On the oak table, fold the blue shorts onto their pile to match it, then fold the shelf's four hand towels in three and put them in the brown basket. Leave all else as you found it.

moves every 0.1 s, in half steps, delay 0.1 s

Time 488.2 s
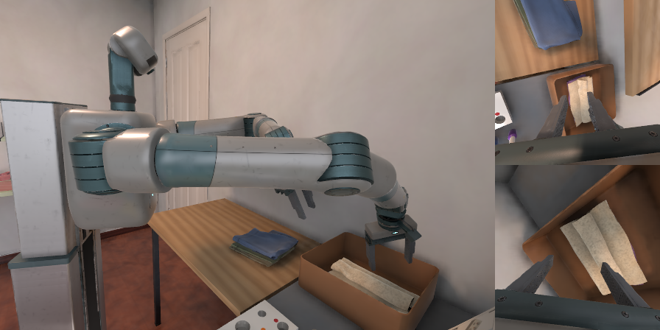C511 R622611426530591527405529508103e541518355 L552571435544586527566449555043e508506499

R488506529505542516500 L444426526484506507500
R490506527505542516505 L448428526484504505500
R490510525505542516500 L454432525486504505500
R490512525505542516505 L458436525490502505500e475468548
R490514523507544514500 L462440525492502505500e471452542
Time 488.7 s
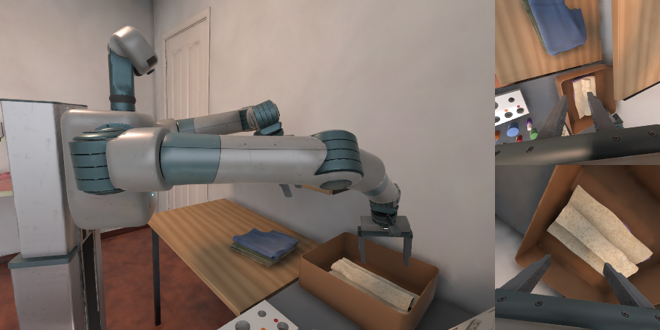C511 R620613432526594522409517538118e541518364 L541556440541590515570458558043e503499512

R492516523509544513505 L462442525492500505500e467442539
R493522521509544511500 L464444525492500505500e465446539
R492526523509542511505 L466446525492500507500
R493530521507542512500 L470448524492502507500
R493530519507540512500 L474452524
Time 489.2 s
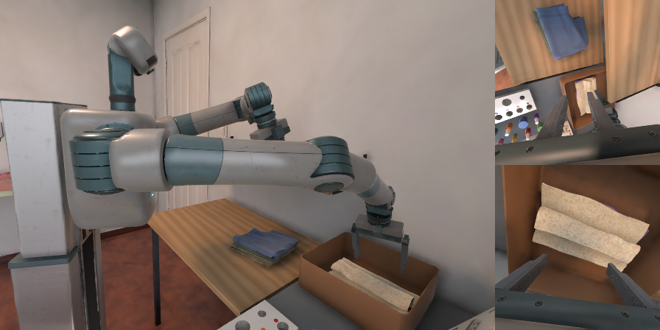C511 R619618437524595520425505566128e541521372 L534544445538592510572463559043e496488521

R495520512505528508500 L481466517496502502500
R494510506502516504500
hold
hold
hold
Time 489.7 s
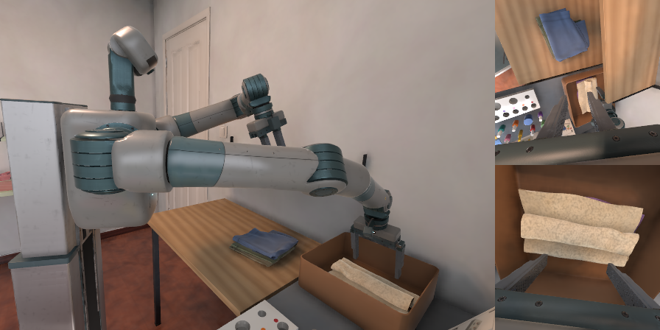C511 R619621439523596518436500577128e540525377 L531539448537592508573466559043e493485526

hold
hold
L498498500
R498496496
L498498498
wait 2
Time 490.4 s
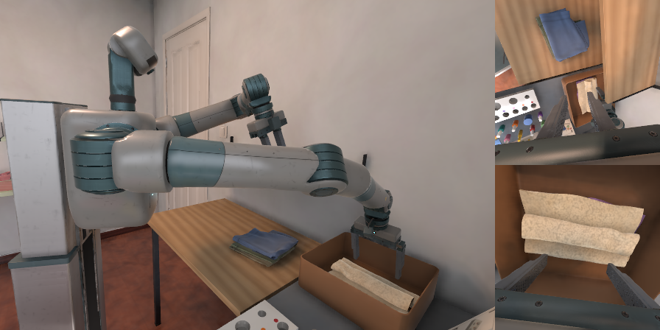C511 R619621439523596518436500577128e540525377 L532539448537593508573466559043e493485526

hold
R498512500
R498526500
R498534500502500500500
R498530498
R494520496500500500500
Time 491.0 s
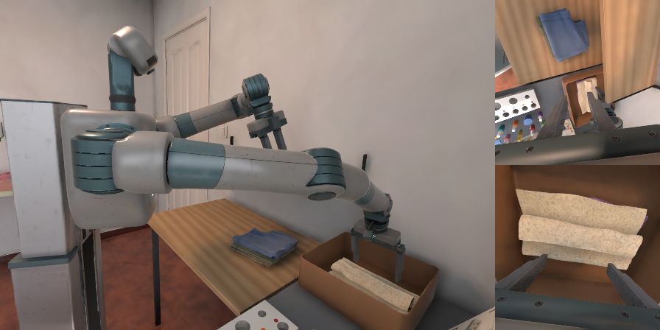C511 R619625439522596519436500577128e540528378 L532539448537593508573466559043e493485525

R487514491498500502500
R481508487496500504500
R477506484494500506500
R475504482494500506500
R474504478493500509500
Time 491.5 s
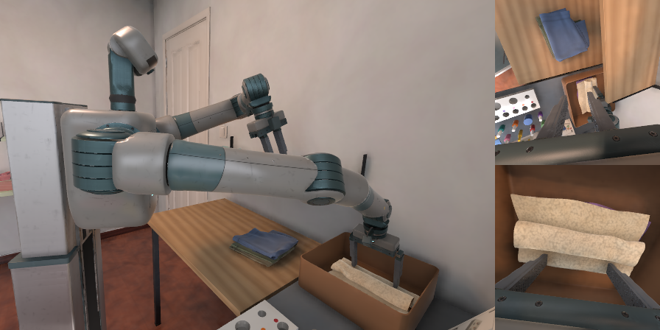C511 R617629437520596517436500577128e540530377 L532539448537593508573466559043e493485525

R472504478493500509500
R472504478493500511500e498514500
R472504480493500509500e500516500
R472504480491500509500 L498500500
R472506480491500509500
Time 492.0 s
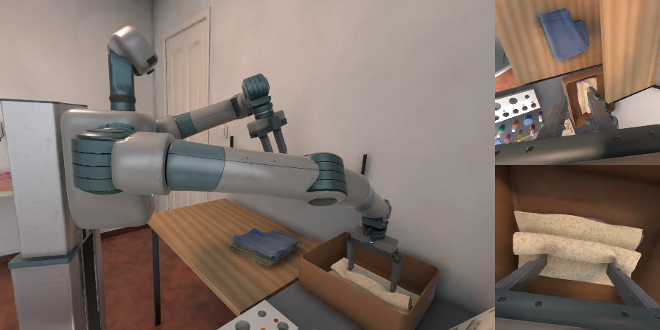C511 R612630433514598513436499577128e540530375 L532539448537593508573466559043e493485525

R472506478493500509500
R472504478493500509500 L498498500
R472502478493500509500
R472502480493500509500
R472500480494500506500
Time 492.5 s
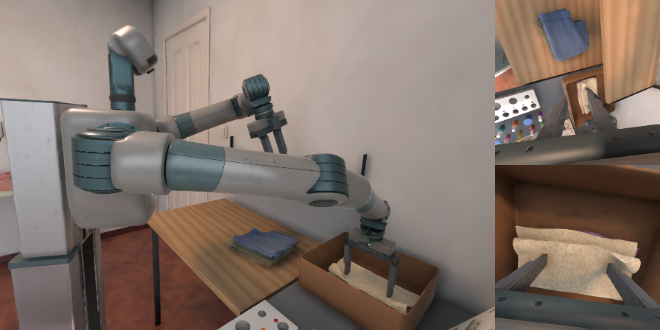C511 R607631429508599507436500577128e540530374 L532539448537593508573466559043e493485526

R472500478494500506500
R472498478496500506500
R472500480496500506500
R474498480496500506500
R479494482494500504500
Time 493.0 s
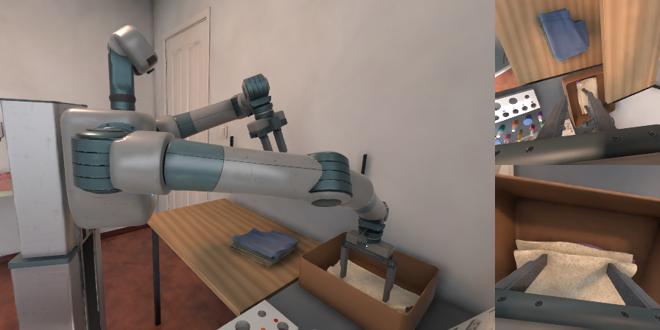C511 R601632424503600503436499577128e541529370 L532539448537593508573466559043e493485526

R481488485496500504500
R485478491
R490468495e502482498
R496458498500500498500e500472494
R498452500502500496500e501468492
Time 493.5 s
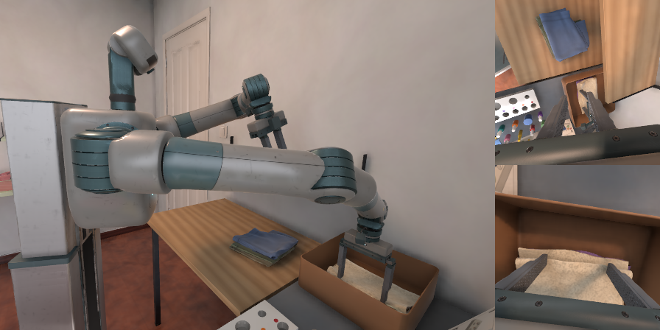C511 R598629422501600501436499577128e541525367 L532539448537593508573466559043e493485526

R502442504504500496500e499464488
R504440506506500496500e499464490
R504454506e500478498
R500474502e500496498
Re500506502
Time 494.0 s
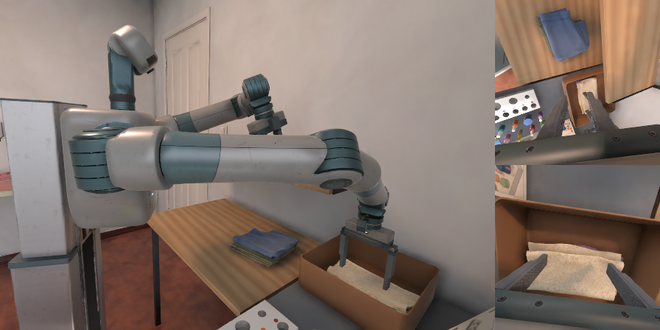C511 R599619422504600504436499577128e541517364 L532539448537593508573466559043e493486526

hold
hold
hold
hold
R492466497503488492495
R486432495509478483500
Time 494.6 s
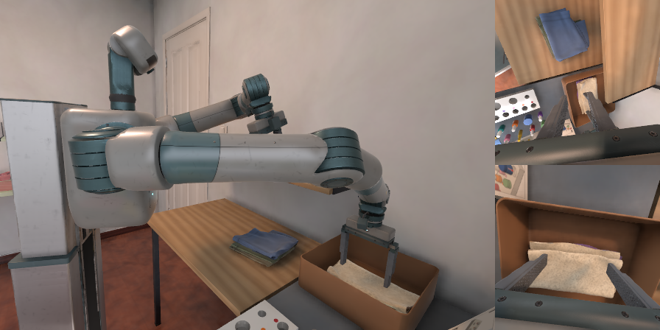C511 R599618422504600504436499577128e541516363 L532539448537593508573466559043e493485526

R481406491513470479495e488422423
R475400490514466477495
R473406490513466479495
R473412490511464479495
R471418490509464481495
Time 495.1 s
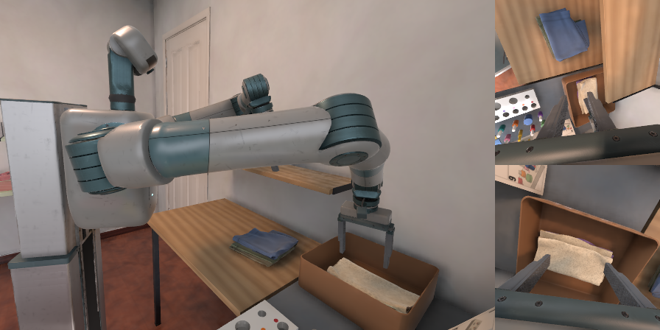C511 R596601421516598513422504563116e538502348 L531539448537592508573466559043e493485526

R469422490505462484495e478458439
R465428489503460486495e478464445
R465430491503460486495e476466448
R463434491503460486495e476474446
R461434491503460486495
